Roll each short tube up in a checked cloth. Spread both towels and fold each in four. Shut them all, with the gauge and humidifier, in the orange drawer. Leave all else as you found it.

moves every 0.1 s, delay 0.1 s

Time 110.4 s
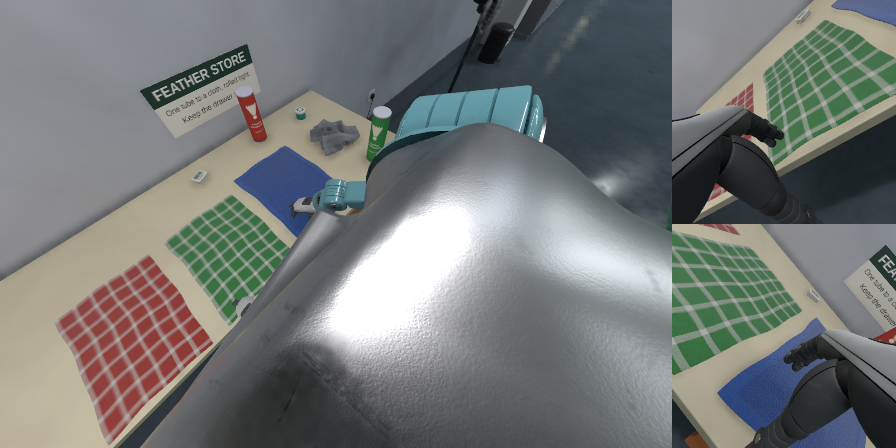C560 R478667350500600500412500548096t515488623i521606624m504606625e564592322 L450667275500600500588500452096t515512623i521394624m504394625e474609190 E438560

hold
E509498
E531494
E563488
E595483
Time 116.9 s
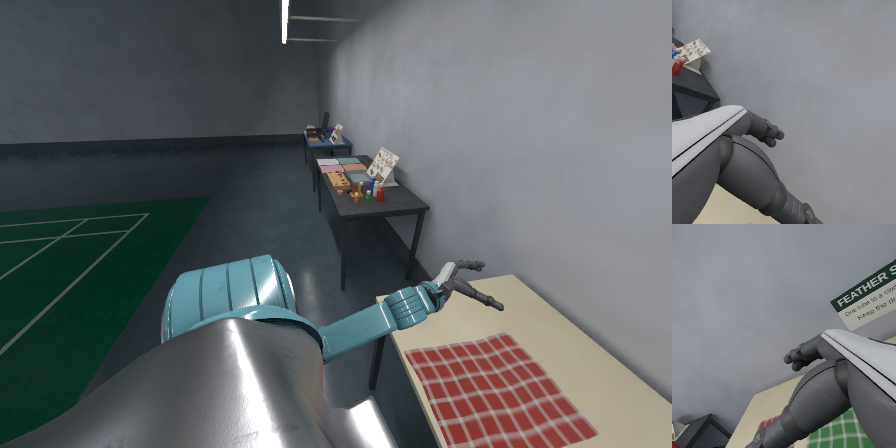C532 R610595202489512599599498511096t515488623i521606624m504606625e530590114 L590595346598511486485506401096t515512623i521394624m504394625e472615309 E566531

R500485505509501502500 L505484520495495492500
R500489503506501502500 L504490513497496495500
R500494502 L502495507
R500498501501500500500 L501498502499499499500
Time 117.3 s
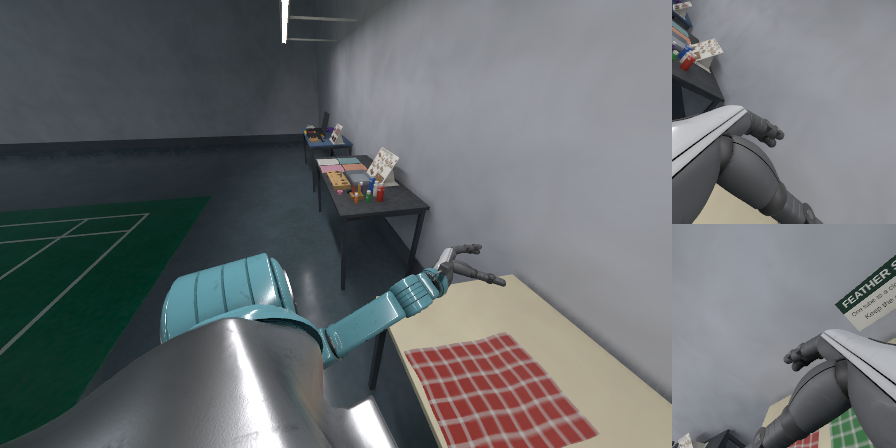C532 R610589204491501600600500509096t515488623i521606624m504606625e529592116 L592589354600500491491500400096t515512623i521394624m504394625e479616308 E566531

hold
L500500500500500500500
hold
E498501
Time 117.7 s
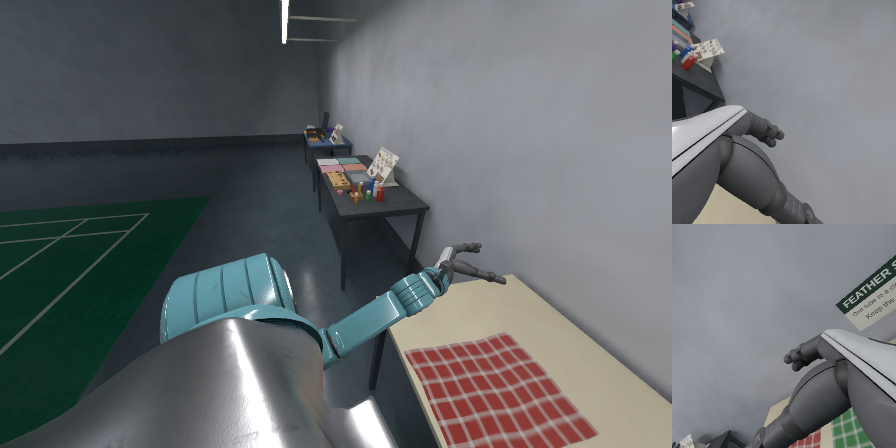C532 R610588204491500600600500509096t515488623i521606624m504606625e529593116 L592589354600500492492500400096t515512623i521394624m504394625e480616308 E566531

E484504
E458511
E425519
E395527
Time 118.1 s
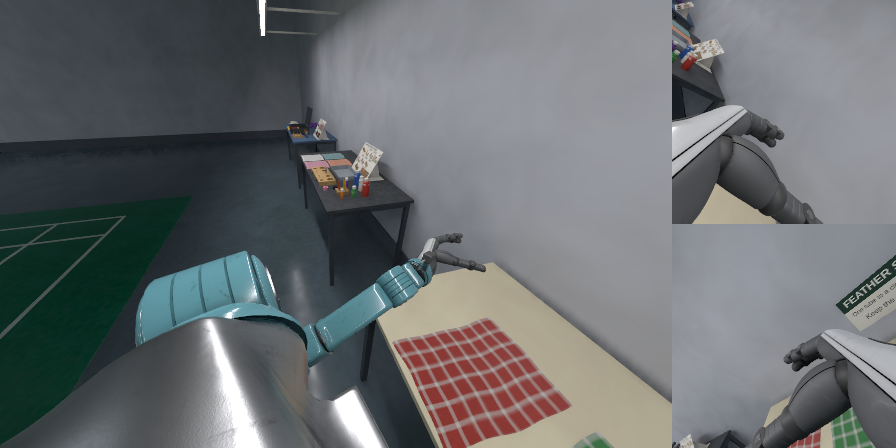C533 R612588216481500598598500519096t515488623i521606624m504606625e541592120 L578588363600500502502500400096t515512623i521394624m504394625e471615305 E560533

E372534
E359537
E359537
E370534
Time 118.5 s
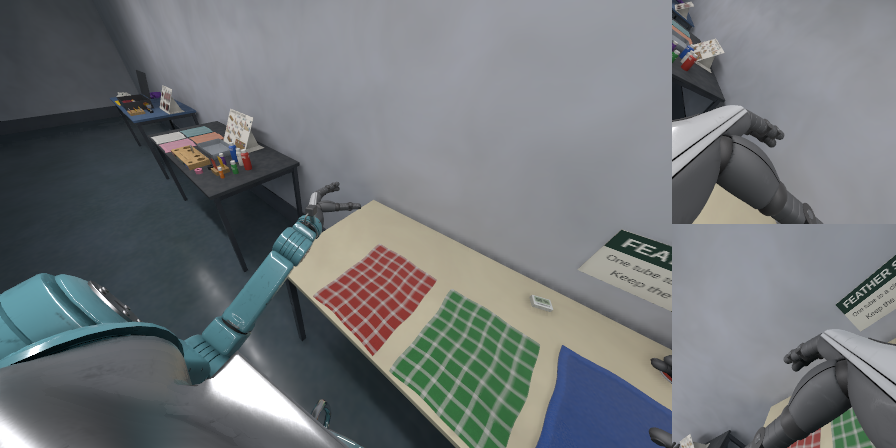C542 R602585277432500573573500568096t515488623i521606624m504606625e592589158 L496585384584500554554500416096t515512623i521394624m504394625e435612279 E528541

E393528
E425520
hold
hold
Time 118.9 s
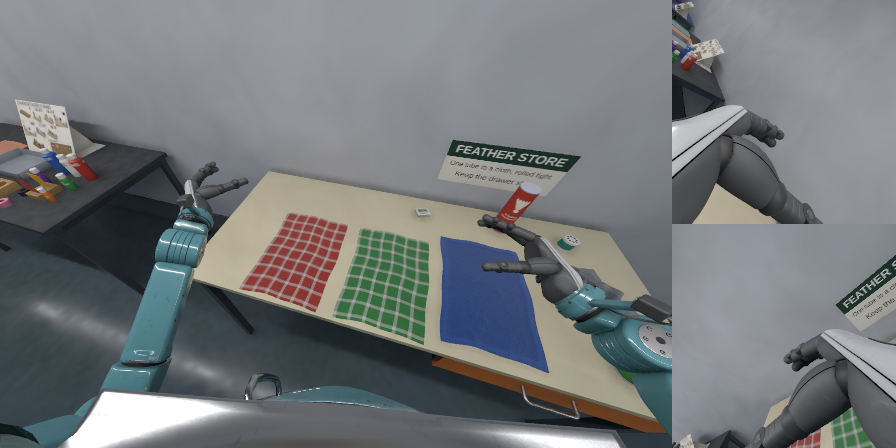C548 R571583317407500536536500593096t515488623i521606624m504606625e614587206 L429583368552500585585500448096t515512623i521394624m504394625e421610247 E502548

hold
hold
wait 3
B501499499
B503494495
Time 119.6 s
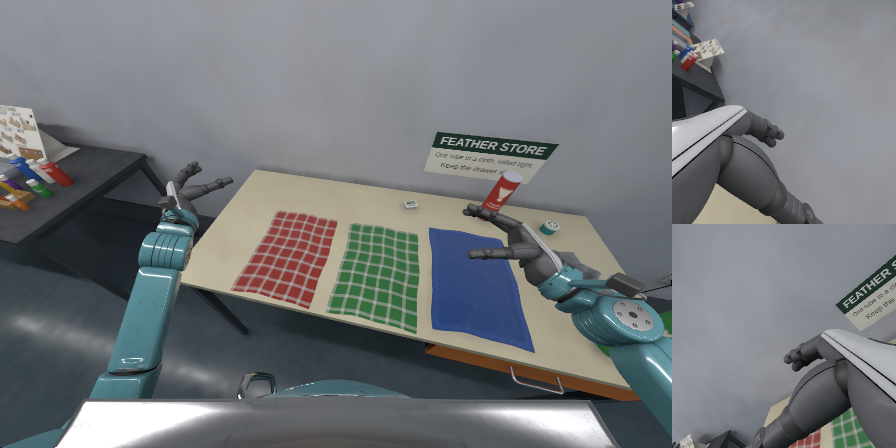C549 R568582320406500533533500594096t515488623i521606624m504606625e615587210 L425582365549500587587500451096t515512623i521394624m504394625e420609244 E500549

B506486488
B510478480
B513471474
B516464468
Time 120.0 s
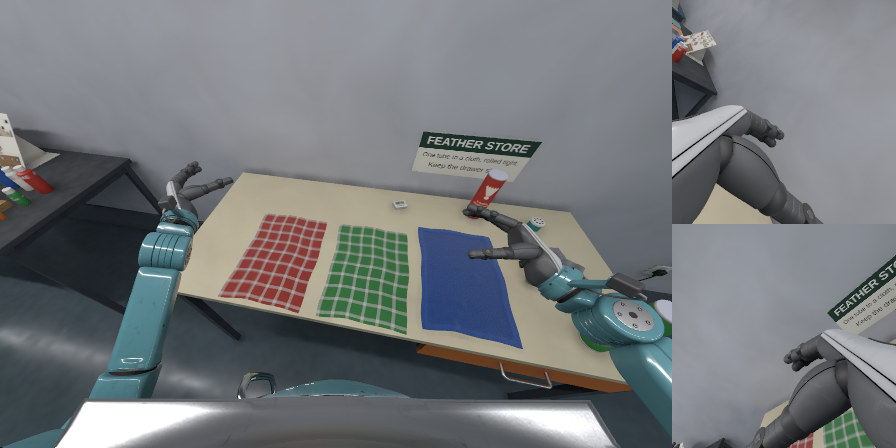C549 R568582320406500533533500594096t515488623i521606624m504606625e614587210 L425582365549500587587500451096t515512623i521394624m504394625e419609242 E500549

B519457462
B522452457
B523447453
B524443450
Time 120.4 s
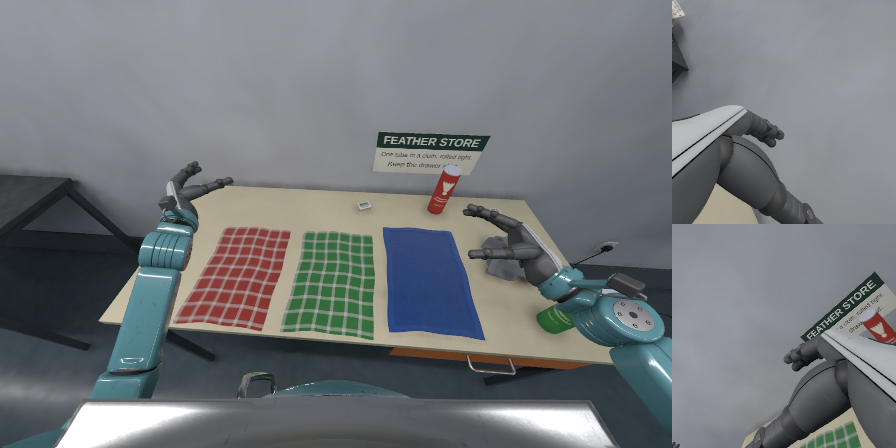C549 R568582320406500533533500594096t515488623i521606624m504606625e613586210 L425582365549500587587500451096t515512623i521394624m504394625e417609241 E500549

B525440447
B526439446
B526438445
L500500499 B526438445
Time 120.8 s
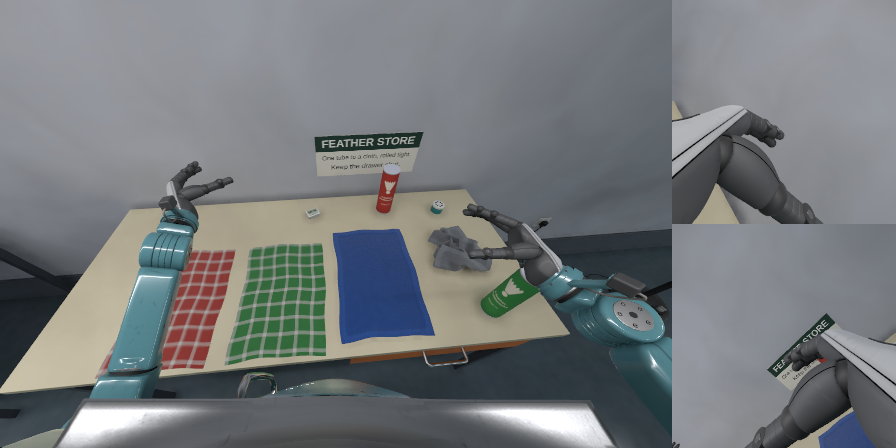C549 R568582320406500533533500594096t515488623i521606624m504606625e612586210 L425582365549500587587500451096t515512623i521394624m504394625e417609240 E500549

R500500499 B526440446
B525442449
B523445452
B521450456
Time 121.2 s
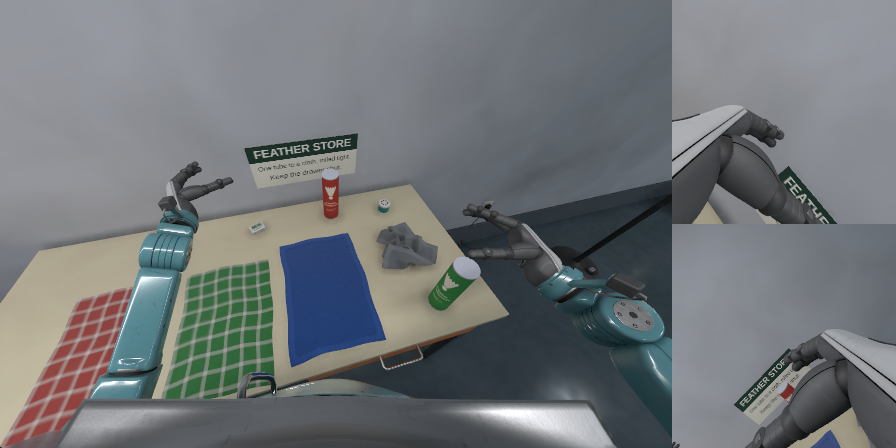C549 R568582320406500533533500594096t515488623i521606624m504606625e612586210 L425583365549500587587500451096t515512623i521394624m504394625e417609240 E500549

B520456460
B517462465
B514468471
B511475478
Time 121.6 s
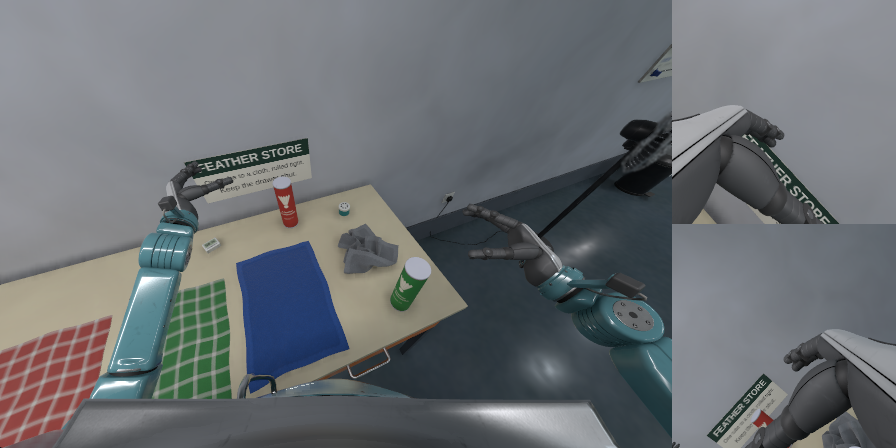C549 R568583320406500533533500594096t515488623i521606624m504606625e613586210 L424583365549500587587500451096t515512623i521394624m504394625e418609242 E500549

B508483485
B505491492
hold
hold
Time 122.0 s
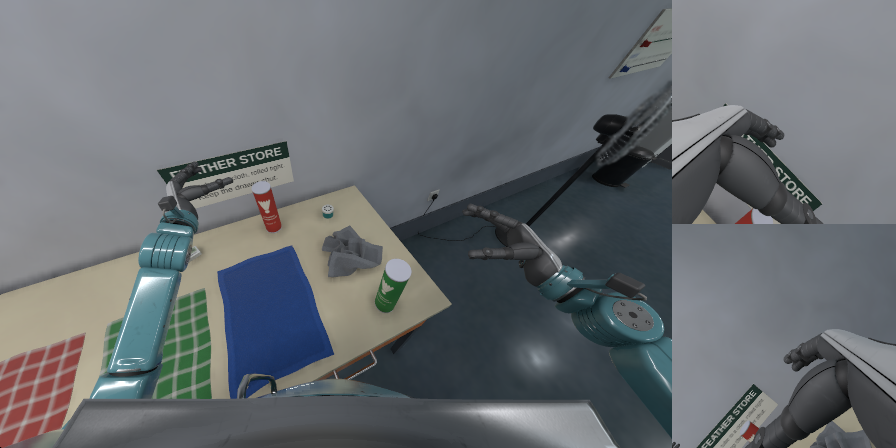C549 R568583320406500533533500594096t515488623i521606624m504606625e614587210 L424582365549500587587500451096t515512623i521394624m504394625e420609243 E500549

hold
hold
hold
hold
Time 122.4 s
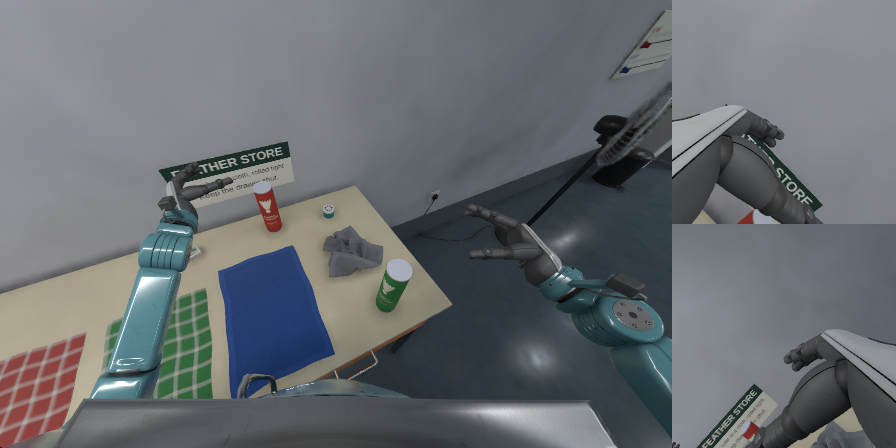C549 R568582320406500533533500594096t515488623i521606624m504606625e615587210 L425582365549500587587500451096t515512623i521394624m504394625e420609244 E500549

hold
hold
hold
L499501509
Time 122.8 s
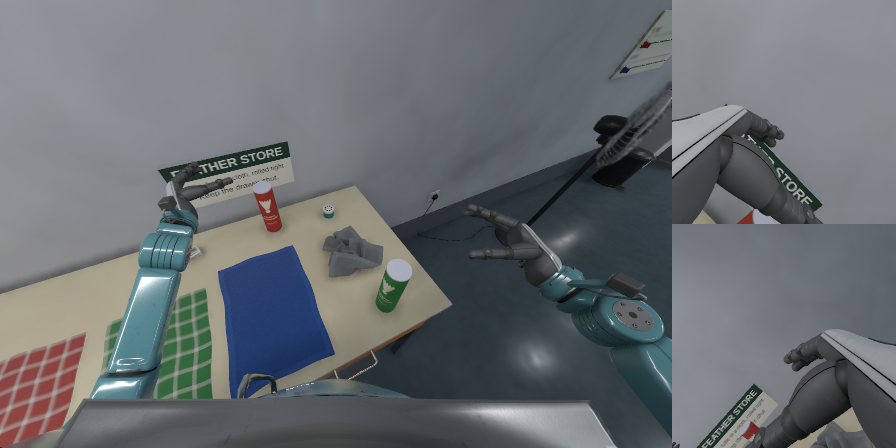C549 R568582320406500533533500594096t515488623i521606624m504606625e615587210 L425582365549500587587500451096t515512623i521394624m504394625e420609244 E500549

L496502519
L495503529
L494504535
L493504538500501500500
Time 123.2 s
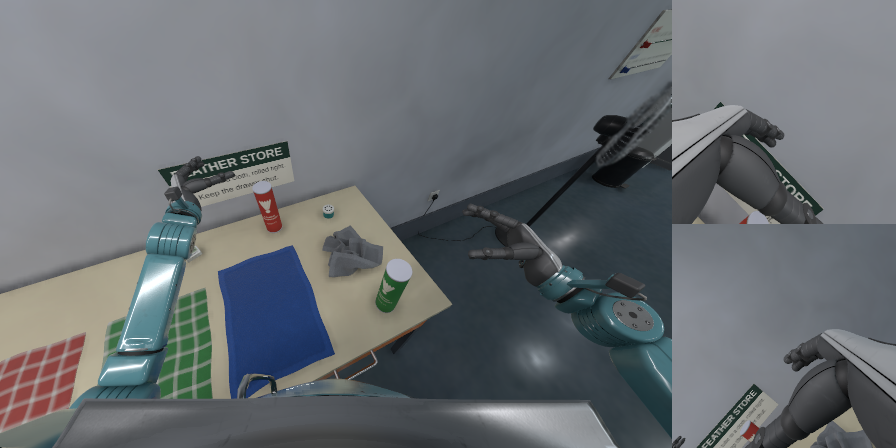C549 R568582320406500533533500594096t515488623i521606624m504606625e615587210 L423583374549500587587500451096t515512623i521394624m504394625e420608250 E500549

L493504537
L493503534
L494503529
L496502522
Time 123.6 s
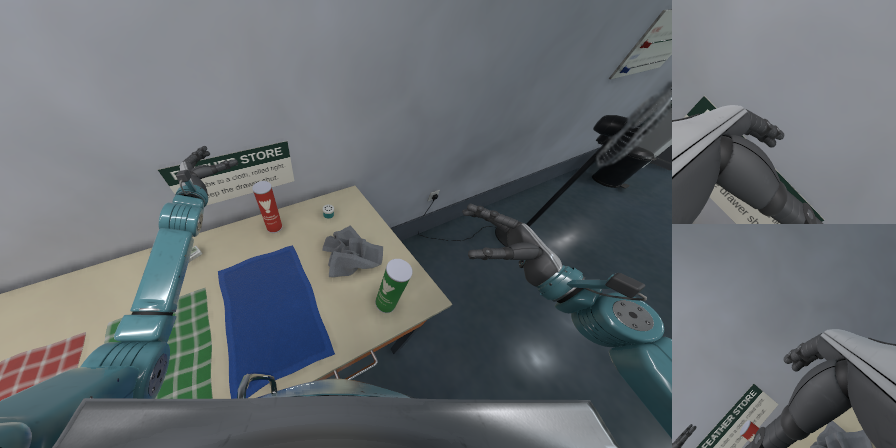C549 R568582320406500533533500594096t515488623i521606624m504606625e615587210 L420585389550500587587500450096t515512623i521394624m504394625e420603264 E500549

L497502515
L498501508
hold
hold
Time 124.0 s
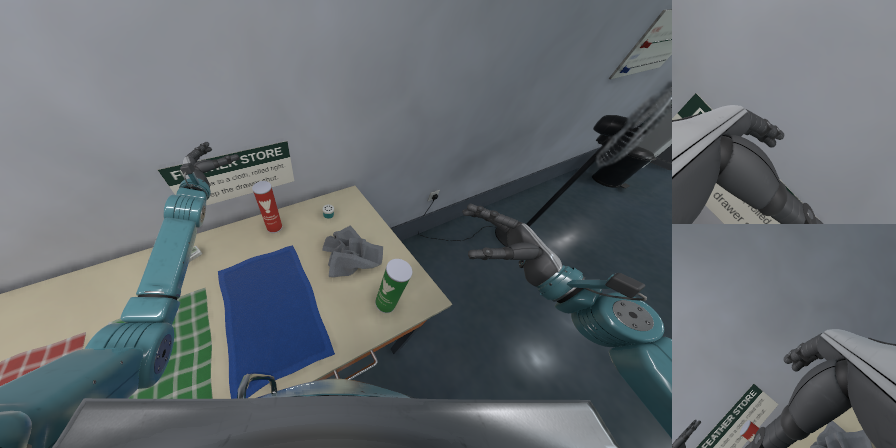C549 R568582320406500533533500594096t515488623i521606624m504606625e615587210 L419586395550500587587500450096t515512623i521394624m504394625e421600270 E500549

hold
R500501500 L500501500
R500504500e496508500 L500505500e500504500
R500509500e493515500 L500509500e502510500
R500513500e493520500 L500514500e504516501
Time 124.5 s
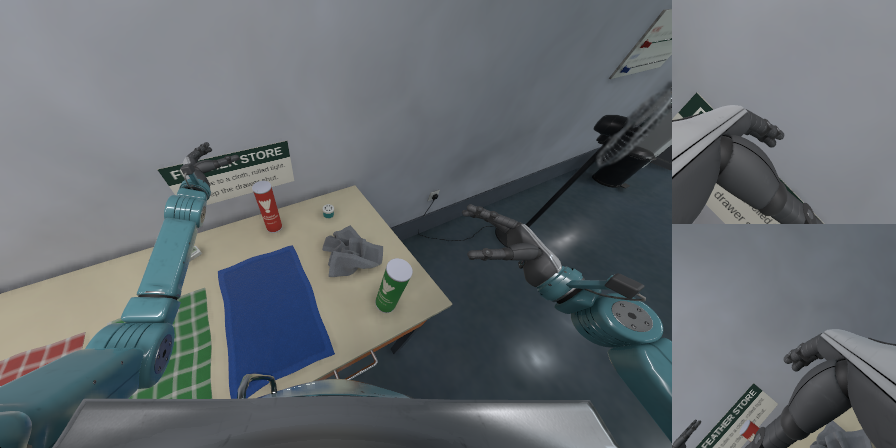C549 R568583320406500533533500594096t515488623i521606624m504606625e614587210 L419586395550500587587500450096t515512623i521394624m504394625e421600270 E500549

R500516500e493523500 L500517500e505520501
R500521500e492527500 L500521500e505523501
R500525501e490529500 L500524500e506524501
R500527501e489529500 L500527500e506524501
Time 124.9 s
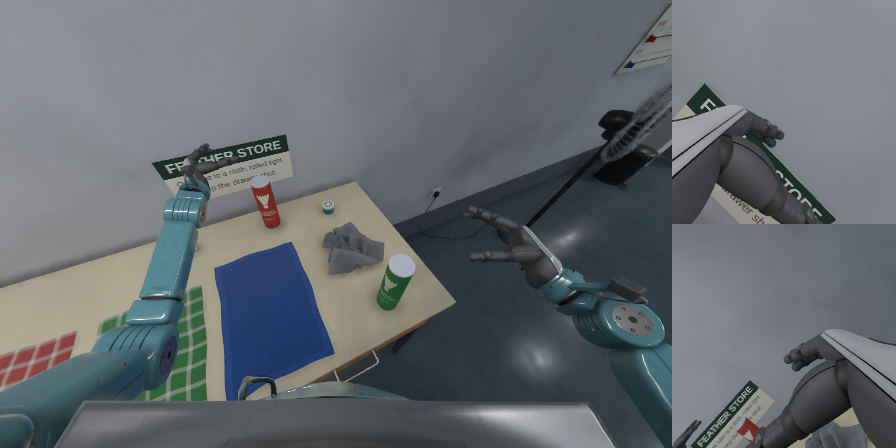C549 R568583319406500533533500594096t515488623i521606624m504606625e611589208 L419586394550500587587500450096t515512623i521394624m504394625e423600270 E500549

R500523500e492526500 L500524501e504523501
R500522500e494525500 L500523500e503523501
R500520500e496523500 L500519500e503523501
R500520500e496523500 L500520500e503523501
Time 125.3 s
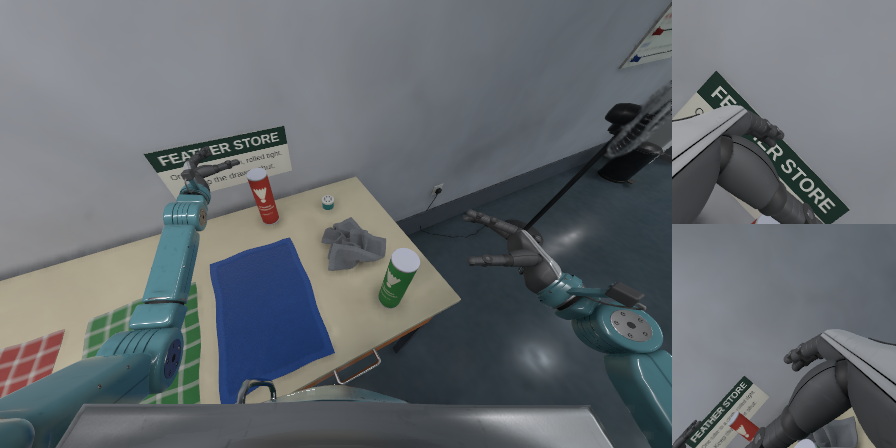C549 R568585318406500533533500594096t515488623i521606624m504606625e607592207 L419588392550500587587500450096t515512623i521394624m504394625e425601268 E500549

R500521500e496523500 L500521500e502523501
R500521500e496523500 L500521500e502523501
R500521500e496523500 L500521500e502523501
R500521500e496522500 L500521500e502523501
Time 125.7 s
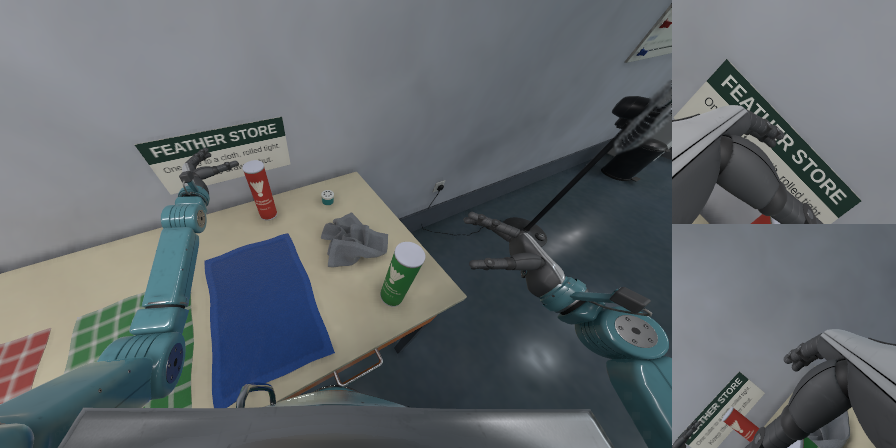C549 R568584316406500533533500594096t515488623i521606624m504606625e605593205 L419588390550500587587500450096t515512623i521394624m504394625e426602267 E500549

R500520500e496522501 L500521500499500500500e502523501
R500521500e495523501 L500521500e502523501
R500521500e496522501 L500521500e502523501
R500521500e495522501 L500522501e503523501
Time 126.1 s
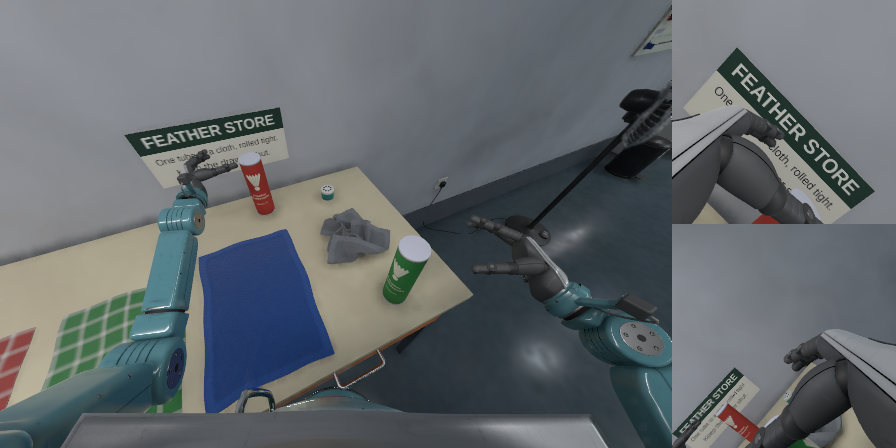C549 R568585313406500533533500594096t515488623i521606624m504606625e603593203 L419588388550501587587500450096t515512623i521394624m504394625e427603265 E500549

R500520500499500500500e496522501 L500521501e503523501
R500521500e495522501 L500521500e503524501
R500521500e496522501 L500520500e502524501
R500520500e496522501 L500520500e502524501
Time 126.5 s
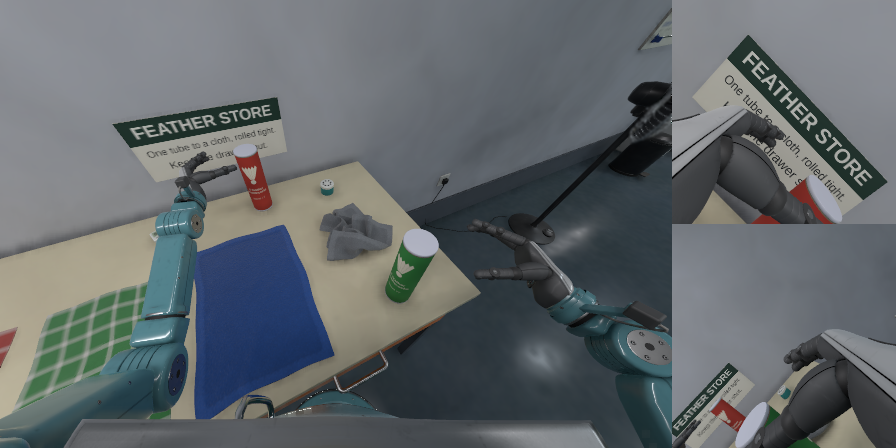C549 R568584311406501533533501594096t515488623i521606624m504606625e601594200 L419588386550501587587500450096t515512623i521394624m504394625e428604263 E500549

R500520500e496522501 L500520500e502524501
R500522500e494522501 L500522500e503524501
R500521500e495522501 L500521500e503524501
R500521500e494522501 L500521500e503524501
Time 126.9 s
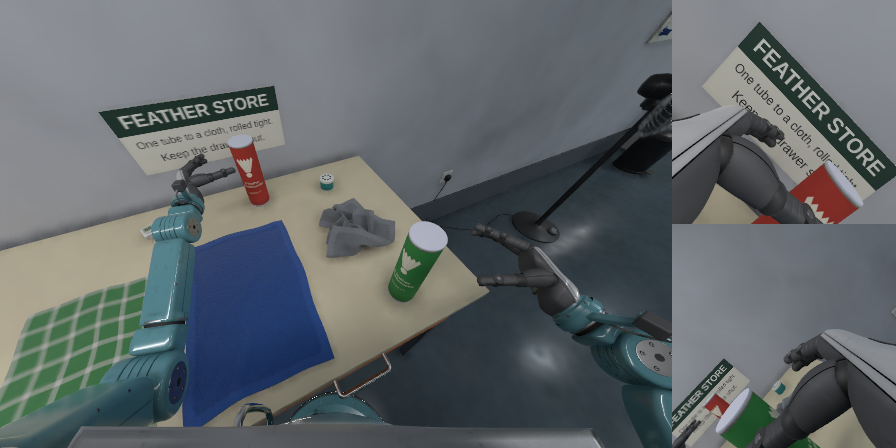C549 R568584308406501533533501594096t515488623i521606624m504606625e599594198 L419588383550501587587500450096t515512623i521394624m504394625e429605260 E500549

R500520500e494522501 L501520500e503524501
R500520500e494522501 L500520500e504524501
R500520500e494522501 L500520500e504524502
R500518500e494521501 L500517500e504524502
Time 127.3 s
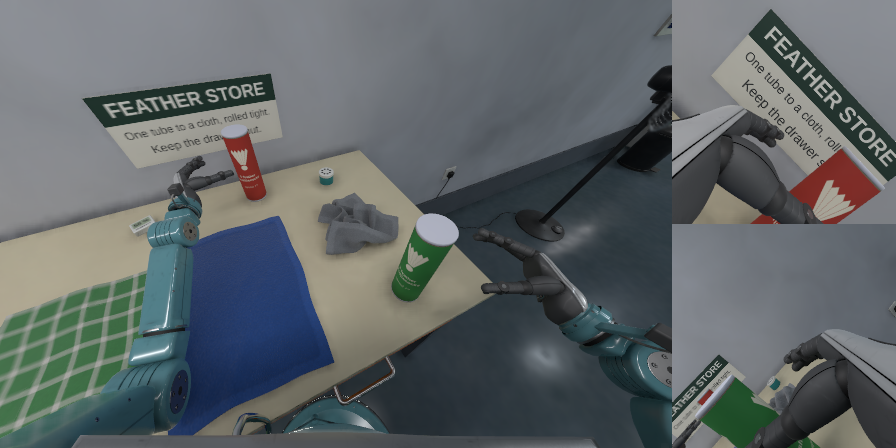C549 R568584304406501533533501594096t515488623i521606624m504606625e597594194 L419588379550501587587500450096t515512623i521394624m504394625e430606257 E500549

R500514500501500500500e496520501 L500513500e505523503
R500510500e496515501 L500509500501500500500e505517503
R500505500e496509501 Le504509501
L500500499
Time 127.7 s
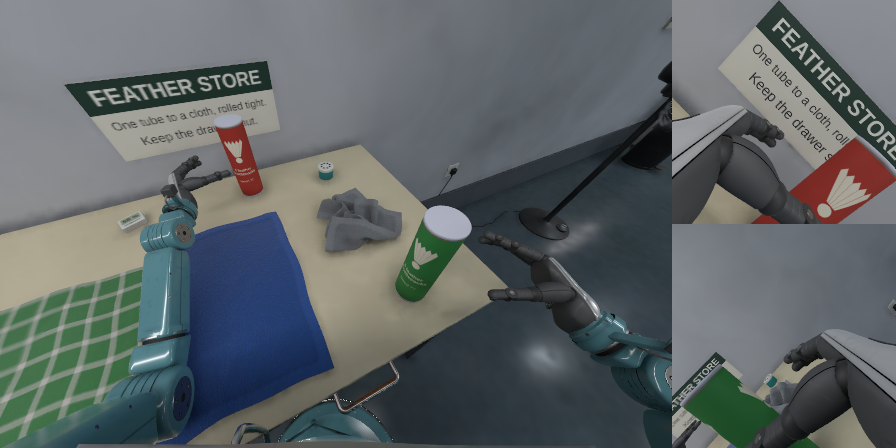C549 R568581301406500533533500594096t515488623i521606624m504606625e595594191 L419585376550500587587500450096t515512623i521394624m504394625e432608255 E500549

R500501499
hold
hold
hold
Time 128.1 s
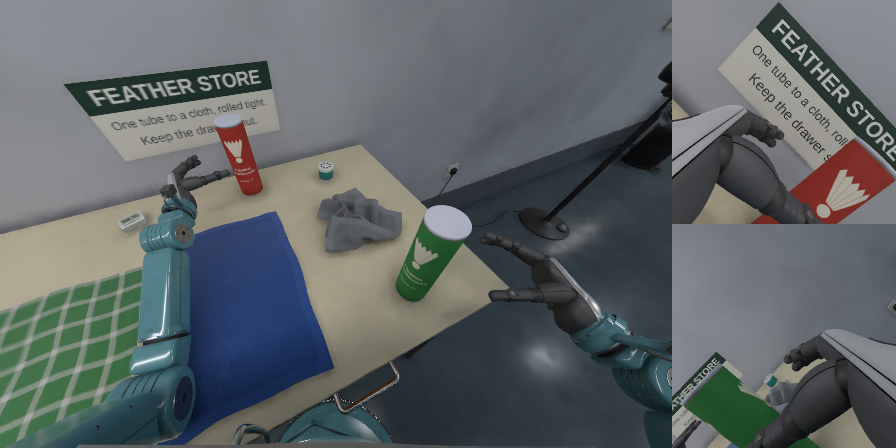C549 R568581300406500533533500594096t515488623i521606624m504606625e594595191 L419584375550500587587500450096t515512623i521394624m504394625e433608255 E500549

R496505501 L502504503
R491509502 L504507507
R487512504 L507509511
R484514505 L509510513
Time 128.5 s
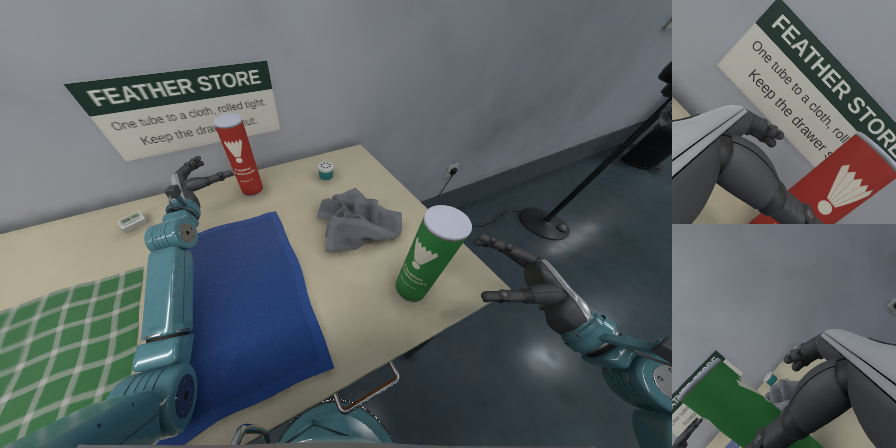C549 R566584301406500533533500594096t515488623i521606624m504606625e593596192 L420586377550500587587500450096t515512623i521394624m504394625e433608256 E500549

R482514505 L510510515
R481513506500501500500 L509510516
R480511506 L510508517
R480508506 L511506518
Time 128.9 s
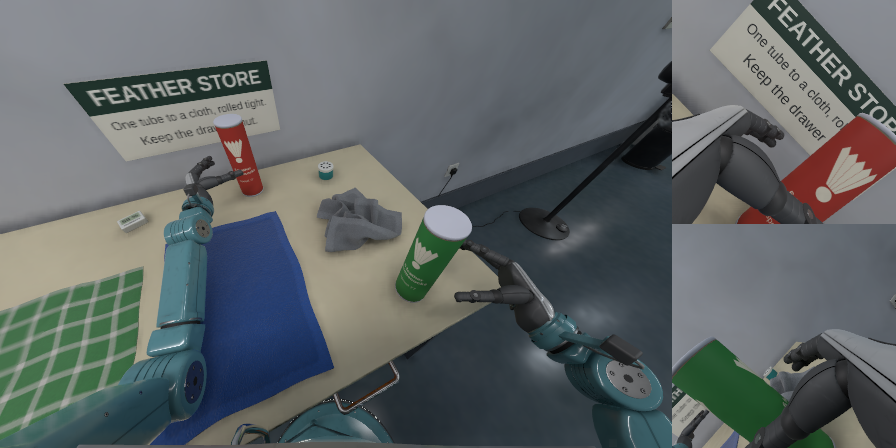C549 R558589303406500534534500594096t515488623i521606624m504606625e589599193 L424590384550500587587500450096t515512623i521394624m504394625e436606260 E500549

R480507507 L511505518
R480506507 L510504518
R481504507 L510504517
R483503506 L509502516
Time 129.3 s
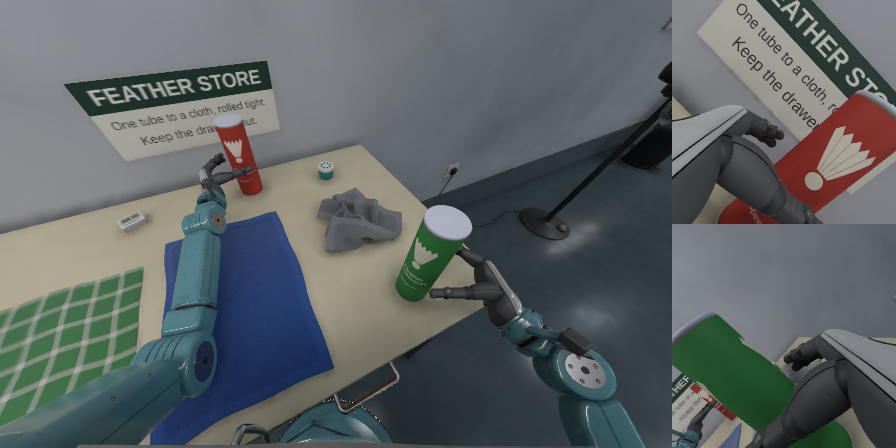C549 R549592306406500534534500594096t515488623i521606624m504606625e586601195 L429592392550500587587500450096t515512623i521394624m504394625e439603267 E500549

R487502505 L507501512
R491501503 L505501509
R496500502
R499500501
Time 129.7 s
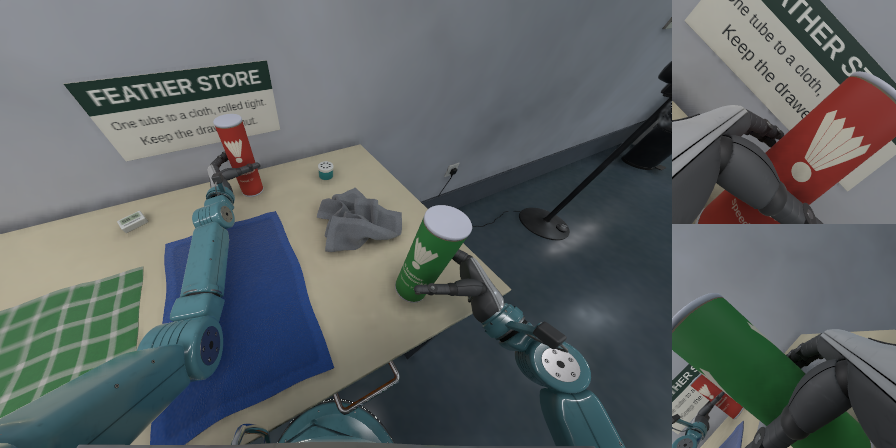C549 R544593308406500534534500594096t515488623i521606624m504606625e584603197 L431593396550500587587500450096t515512623i521394624m504394625e441600272 E500549

hold
L500500500
Rt500502501i500498501m500497500 Lt500498501i500502501m500503500
Rt500508501i500492501m500492500 Lt500492501i500508501m500508500
Rt500511501i500489501m500488500 Lt500489501i500511501m500512500
Rt500512500i500488500m500488500 Lt500487500i500512500m500512500
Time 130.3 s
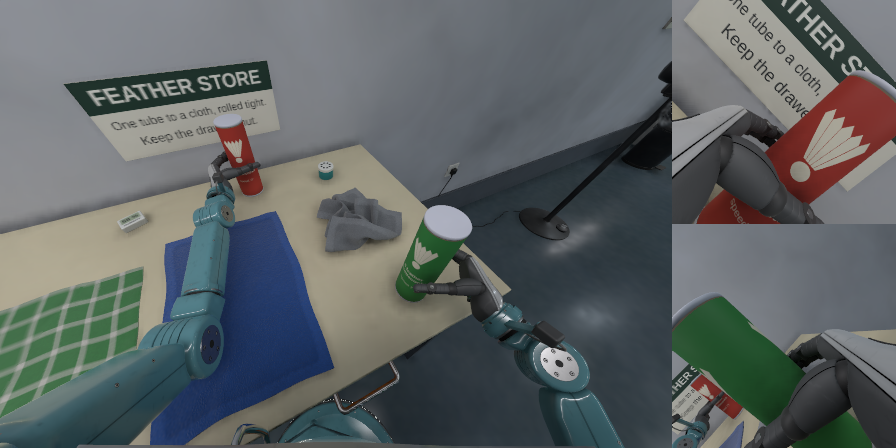C549 R544593308406500534534500594096t515491624i521602625m504603625e584603198 L431593396550500587587500450096t515509624i521398625m504397625e441600272 E500549

Rt500512500i500489500m500488500 Lt500488500i500511500m500512500
Rt500512500i500489500m500488500 Lt500488500i500511500m500512500
Rt500514500i500488500m500488500 Lt500501500i500512500m500512500
Rt500502500i500501500m500499500 Lt500499500i500499500m500504500
